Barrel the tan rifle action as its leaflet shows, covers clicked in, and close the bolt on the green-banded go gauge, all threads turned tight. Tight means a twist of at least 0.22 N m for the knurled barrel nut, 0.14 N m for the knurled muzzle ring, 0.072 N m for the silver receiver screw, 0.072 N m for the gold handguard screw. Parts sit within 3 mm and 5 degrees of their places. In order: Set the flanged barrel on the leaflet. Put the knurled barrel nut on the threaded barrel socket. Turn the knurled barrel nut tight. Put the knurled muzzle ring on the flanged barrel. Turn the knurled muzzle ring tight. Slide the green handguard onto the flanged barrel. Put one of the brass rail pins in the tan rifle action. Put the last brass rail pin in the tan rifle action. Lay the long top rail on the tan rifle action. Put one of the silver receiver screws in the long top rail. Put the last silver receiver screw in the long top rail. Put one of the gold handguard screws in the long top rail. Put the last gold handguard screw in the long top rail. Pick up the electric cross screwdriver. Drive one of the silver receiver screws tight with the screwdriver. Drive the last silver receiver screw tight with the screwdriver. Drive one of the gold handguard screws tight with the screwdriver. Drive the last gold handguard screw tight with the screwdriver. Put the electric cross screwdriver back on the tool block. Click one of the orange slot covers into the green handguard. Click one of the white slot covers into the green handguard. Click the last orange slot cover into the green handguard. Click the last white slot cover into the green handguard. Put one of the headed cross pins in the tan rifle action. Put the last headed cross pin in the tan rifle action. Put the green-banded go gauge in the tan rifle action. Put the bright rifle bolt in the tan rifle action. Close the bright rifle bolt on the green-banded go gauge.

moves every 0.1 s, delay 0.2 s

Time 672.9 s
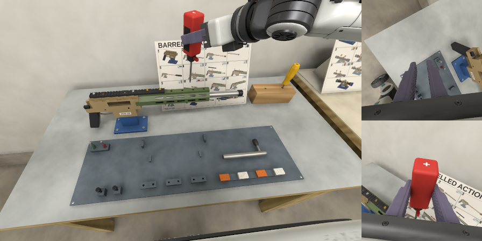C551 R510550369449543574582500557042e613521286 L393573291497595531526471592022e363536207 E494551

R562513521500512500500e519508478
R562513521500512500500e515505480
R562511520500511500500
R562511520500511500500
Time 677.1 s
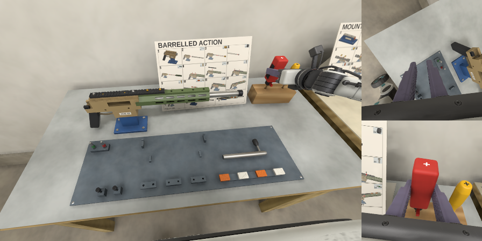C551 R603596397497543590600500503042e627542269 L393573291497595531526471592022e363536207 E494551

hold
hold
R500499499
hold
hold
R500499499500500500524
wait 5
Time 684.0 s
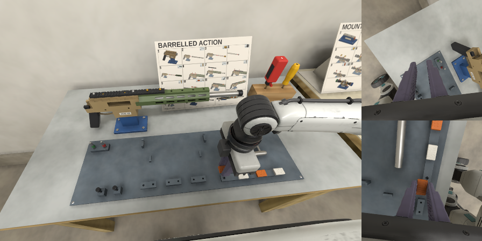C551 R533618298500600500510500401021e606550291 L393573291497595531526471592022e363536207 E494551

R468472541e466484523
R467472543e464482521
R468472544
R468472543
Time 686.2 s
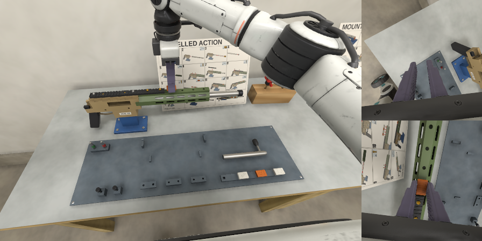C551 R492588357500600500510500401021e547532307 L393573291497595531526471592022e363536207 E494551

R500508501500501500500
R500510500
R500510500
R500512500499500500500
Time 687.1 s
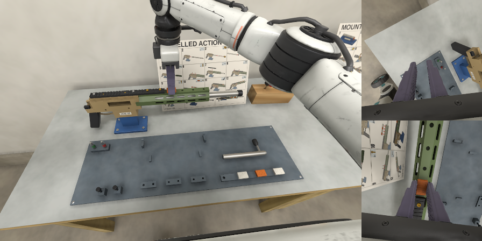C551 R492591358500600501509501400021e547534308 L393573291497595531526471592022e363536208 E494551

R500506500
R500504500
R500502500
R500500500500500500517e502495500
Re502497500
hold
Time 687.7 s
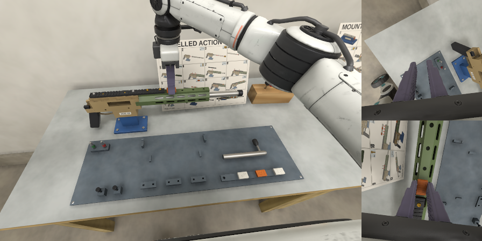C551 R492591357500600500509500400021e547533307 L393573291497595531526471592022e363536207 E494551

hold
R500498499
R501494498
R503491497
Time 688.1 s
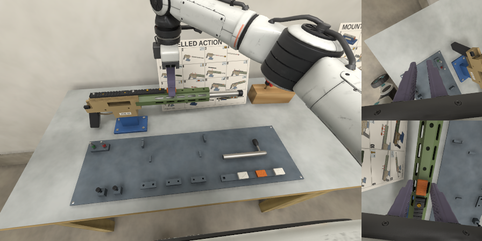C551 R492591357500600500509500400038e548533307 L393573291497595531526471592022e363536207 E494551

R510491490499500501500
R518493482499500503500
R527500473499500505500
R535508465499500506500e564513497
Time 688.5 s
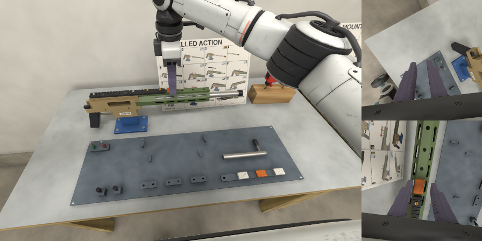C551 R495587354499600500509500400038e557533308 L393574291497595531526471592022e363536207 E494551

R540515460499500506500
R542520457498500506500
R542522456498500507500
R542522457498499507500
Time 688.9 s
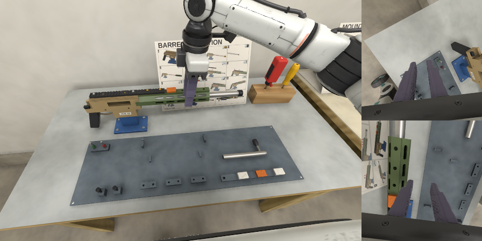C551 R510591338490599501509502400038e587540304 L393573291497595531526471592022e363536207 E494551

R542522457498499507500
R542522457498500507500
R542522457498500506500e553501448
R541523458498500506500
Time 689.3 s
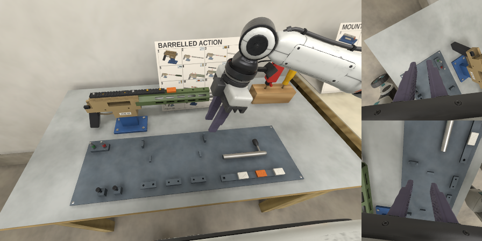C551 R526600322480598500510502400038e607546291 L393573291497595531526471592022e363536207 E494551

R538525460498500506500
R534526465498499505500
R526526473498499504500
R518525481499500503500
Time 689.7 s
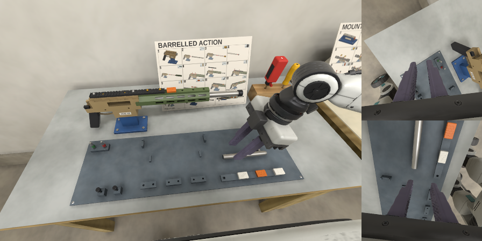C551 R544610303471596498509501400038e628545266 L393573291497595531526471592022e363536207 E494551

R511520489
R506514495
R502507499
hold
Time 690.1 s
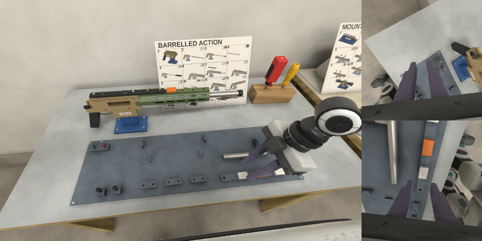C551 R552620294466594497510501400038e634542252 L393573291497595531526471592022e363536207 E494551

hold
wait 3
R500500501
hold
hold
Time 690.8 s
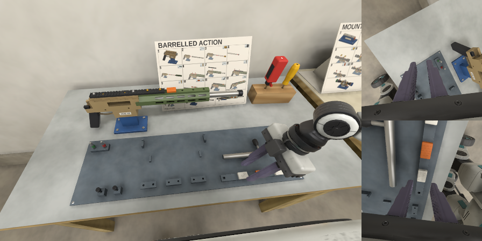C551 R553622294467594497510500400038e634543252 L393573291497595531526471592022e363536207 E494551

hold
R500503500
R500507500500500501500
R499512500
R499515501
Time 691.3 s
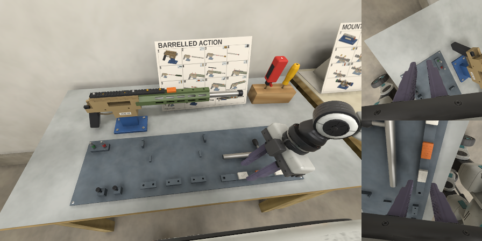C551 R553623294466594497510500400038e634543252 L393573291497595531526471592022e363536207 E494551

R500515501500499500500
R500514500
R500511499
R500507500
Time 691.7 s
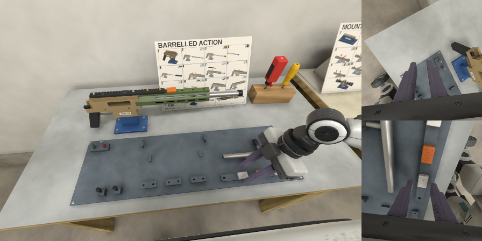C551 R553629295466594497510500401038e634545253 L393573291497595531526471592022e363536207 E494551

hold
R500501500
R500500500500500500462
hold
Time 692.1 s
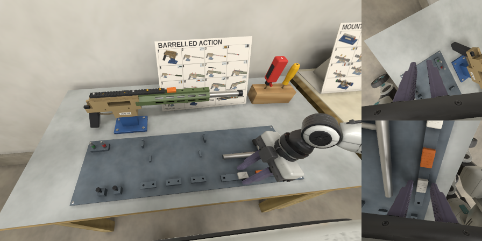C551 R553632294466594497511500401038e633546254 L393573291497595531526471592022e363536207 E494551

R500500500
hold
hold
hold
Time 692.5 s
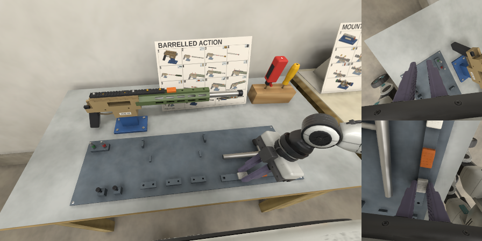C551 R553632294466594497511500401021e633546254 L393573291497595531526471592022e363536207 E494551

R500497500
R500493500
R499486501
R497479504
R492472509
